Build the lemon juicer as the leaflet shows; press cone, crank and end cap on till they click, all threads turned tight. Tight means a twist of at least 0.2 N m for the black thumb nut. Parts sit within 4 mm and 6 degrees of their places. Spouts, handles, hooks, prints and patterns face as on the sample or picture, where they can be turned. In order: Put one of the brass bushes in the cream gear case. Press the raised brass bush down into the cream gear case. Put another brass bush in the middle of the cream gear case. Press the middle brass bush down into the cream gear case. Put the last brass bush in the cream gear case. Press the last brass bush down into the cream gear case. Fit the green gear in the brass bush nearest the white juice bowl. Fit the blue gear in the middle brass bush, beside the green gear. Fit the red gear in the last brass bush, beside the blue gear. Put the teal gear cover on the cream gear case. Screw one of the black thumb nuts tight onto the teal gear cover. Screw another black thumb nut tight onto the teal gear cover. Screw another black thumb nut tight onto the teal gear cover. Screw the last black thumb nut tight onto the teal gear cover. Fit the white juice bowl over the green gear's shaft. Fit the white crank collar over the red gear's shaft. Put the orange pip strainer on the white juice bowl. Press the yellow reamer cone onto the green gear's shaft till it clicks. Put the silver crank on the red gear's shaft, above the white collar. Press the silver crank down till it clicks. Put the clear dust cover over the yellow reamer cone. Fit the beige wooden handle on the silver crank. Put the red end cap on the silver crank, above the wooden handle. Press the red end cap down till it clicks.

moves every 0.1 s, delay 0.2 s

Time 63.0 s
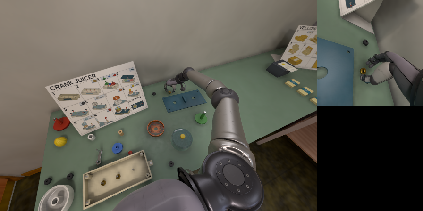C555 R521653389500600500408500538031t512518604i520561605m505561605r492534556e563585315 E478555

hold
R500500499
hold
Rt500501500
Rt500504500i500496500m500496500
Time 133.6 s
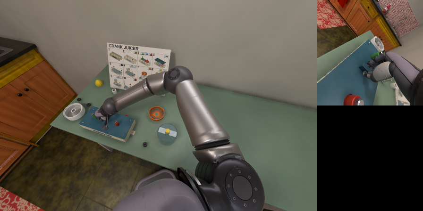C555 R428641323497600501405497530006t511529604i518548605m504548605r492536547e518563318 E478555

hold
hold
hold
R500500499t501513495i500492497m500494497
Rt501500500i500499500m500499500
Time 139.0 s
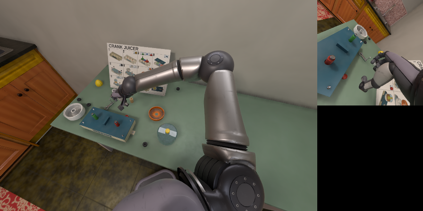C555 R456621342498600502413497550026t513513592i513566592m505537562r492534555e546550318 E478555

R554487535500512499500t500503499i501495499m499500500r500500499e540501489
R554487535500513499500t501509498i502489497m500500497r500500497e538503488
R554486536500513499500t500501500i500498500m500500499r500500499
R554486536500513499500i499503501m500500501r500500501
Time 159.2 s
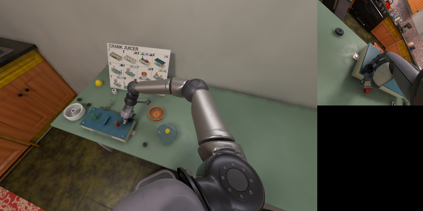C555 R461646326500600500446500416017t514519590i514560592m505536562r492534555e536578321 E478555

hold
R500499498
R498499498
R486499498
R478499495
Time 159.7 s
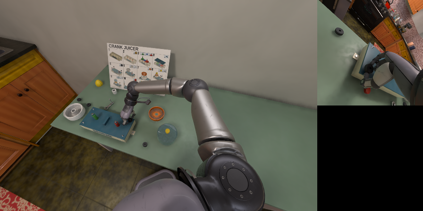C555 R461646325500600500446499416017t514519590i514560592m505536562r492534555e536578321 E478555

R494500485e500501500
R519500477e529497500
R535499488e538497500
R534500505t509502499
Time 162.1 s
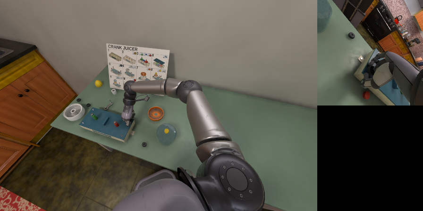C555 R462646325500600500468500405015t514518590i516555590m505536562r492534555e529579321 E478555

Rt501505500i500499499
hold
Rt500502499i501495498
Rt501509496i502488495m500500498r500500499
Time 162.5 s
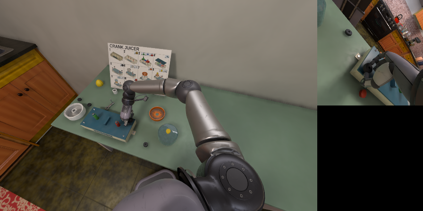C555 R461646326500600500468500405015t514521591i513562592m505536562r492534555e530579321 E478555

Rt502517492i504481490m500500497r500500497
Rt503523488i504480488
Rm500500497
Rt502524487i503478487r500500498
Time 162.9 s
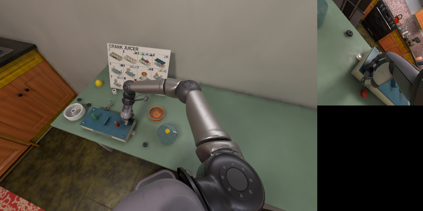C555 R461646326500600500467500405011t515523590i515557590m505536560r492534553e530579321 E478555

Rm500500497r500500498
Rr500500498
Rm500500497r500500498
R500500497500501500500
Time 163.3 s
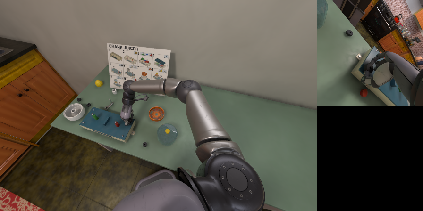C555 R461646326500600500467500406010t515524591i516557591m505536557r492534551e530579321 E478555

R500500497500507500500
R500500497499515500500m500501498r500501498
R500500498499520500500
R500500498500523500500e521500501
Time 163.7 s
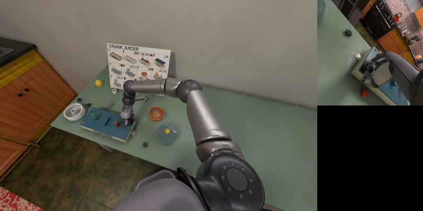C555 R461646326500600500461500408010t514524591i516557591m505537554r492534549e532578321 E478555

R499500498500523500500
R499500498500524500500t507523485r500501499
R498500499500524500500
R498500499500524500500
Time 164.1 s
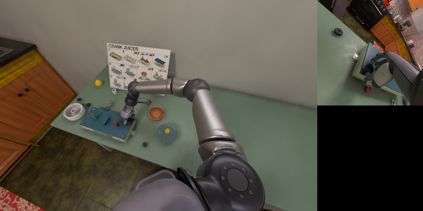C555 R461645326500600500438500422011t509524591i517557591m505537553r492535547e538577322 E478555

R498500500500524500500
R498500500500524500500
R498500500500525500500i502479486
R498500501500525500500t512525484
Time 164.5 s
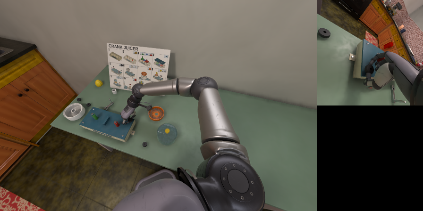C555 R461645325500600500419500441011t507524590i517556591m505537553r492536547e544575322 E478555

R498500501501525500500
R498500502501525500500e505484499
R498500502501525500500
R498500502500524500500
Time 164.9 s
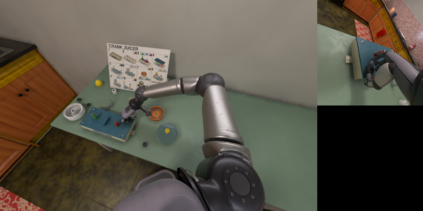C555 R461646325500600500406500466010t506524591i517556591m505537553r492536547e547569321 E478555

R498500503500520500500t514525483
R498500504500515500500
R498500505500511500500
R497500505501510500500
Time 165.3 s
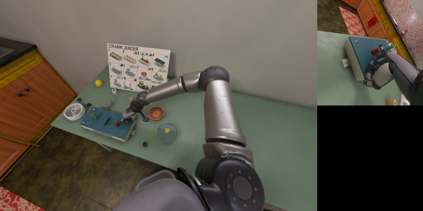C555 R462646325500600500401500488011t510524591i517556591m505537553r492536547e546562321 E478555

R497500505501509500500t511525483i502480488
R497500505500510500500
R496501504500512500500
R497501502499515500500t506524484
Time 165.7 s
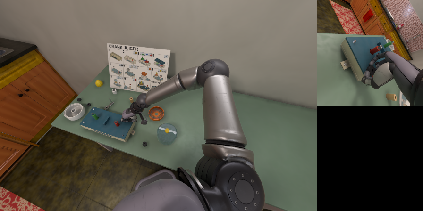C555 R461646325500600500400500498009t515525591i517555591m505537553r492536547e542556321 E478555

R499500506500515499500e414440462
R500499509501512499500t506523485i503480488
Rt498512496i503484491
Ri503485492
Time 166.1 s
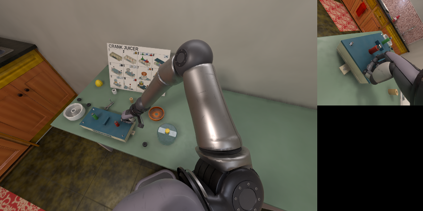C555 R462646324500600499401500513000t522541582i516546587m505537553r492536546e520538311 E478555

Rt496507500i504484489r500501500
Rt497507498i504482487
R507499509t498504499i504483488m500500501r500500501
R507495509t495492505i501494495m500500502r500499504
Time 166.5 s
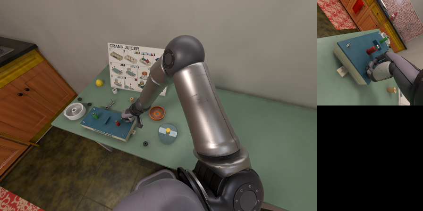C555 R461645325499600500401499515000t522548581i516544590m505537553r492536546e517537309 E478555

R508492509t492476509i498510501m500499506r500498506
R508489509t492473508i498517501m500498507r500498508
R506489509501497500500t493474509i498517500m500500507e520498505
R502493505500492500500t497485504i499512499e523505510
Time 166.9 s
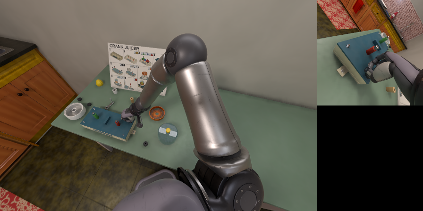C555 R461643325500600500401500516000t517533587i515554592m505536558r492534553e519535309 E478555

R499497502501487500500t499493501i500503500e508504505
R498499500501484500500i500499500m500500501
R499500498500480500500i500497500
R499500498500478499500
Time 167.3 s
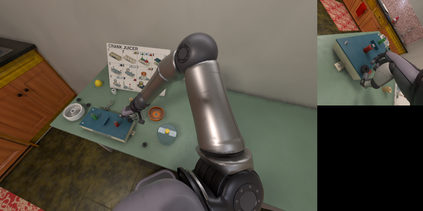C555 R461642326499600501400499503019t514518591i514563591m505537562r492534556e521536309 E478555

R500499499500478499500
R500499499500478500500
R501499499500478500500
R501500499500478500500
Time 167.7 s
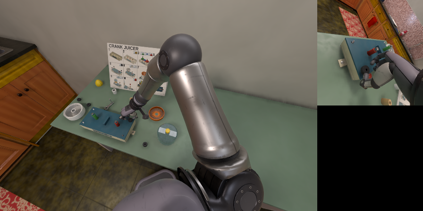C555 R461641326500600500403500477019t514518591i514561591m505537562r492534556e512535306 E478555

R500500499500477499500
R499500499500477500500
R499500499500478500500
R500500499500478500500
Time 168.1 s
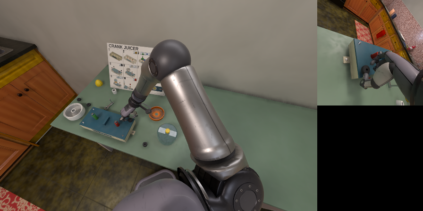C555 R462642326500600500412500452019t514518591i514561591m505537562r492534556e507538305 E478555

R500500499500478500500e493510502
R500499499500478500500
R499500499500478500500
R499500499500478500500
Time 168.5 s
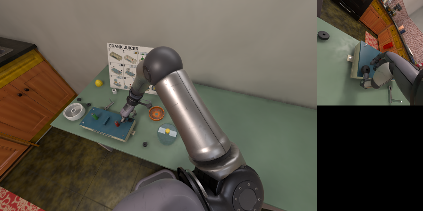C555 R462642326499600500428499430019t514518591i514561591m505537562r492534556e504542305 E478555

R499500499500478500500
R500499499500478500500
R500500499500478500500
R500501499501481500500
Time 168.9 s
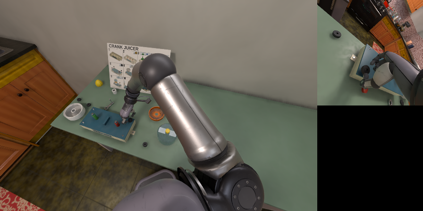C555 R461642325500600500449499414019t514518591i514561591m505537562r492534556e501546305 E478555

R499504499500485500500
R499507499
R499510499500496500500
R499509499e501507503
